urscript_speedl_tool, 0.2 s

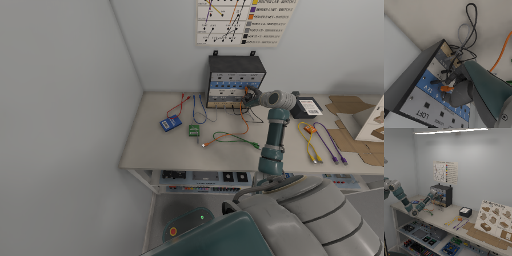R 288 461 563, -28 0 96, 0 100 0, 9, tips 15 30 124, 15 65 125, 6 44 74, -10 40 67, -22 39 59. Base. Camera 633, 0 82 58, 100 0 0

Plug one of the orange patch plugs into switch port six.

speedl(in_tool([-0.004, -0.001, -0.082, 0.00, 0.00, 0.00]), a=5)
rq_move(232)
set_thumb([0.000, 0.000, 0.000])
set_index([0.000, 0.000, 0.000])
set_middle([0.000, 0.000, 0.000])
set_ring([0.000, 0.000, 0.000])
set_little([0.000, 0.000, 0.000])
set_base([0.000, 0.000, 0.00])
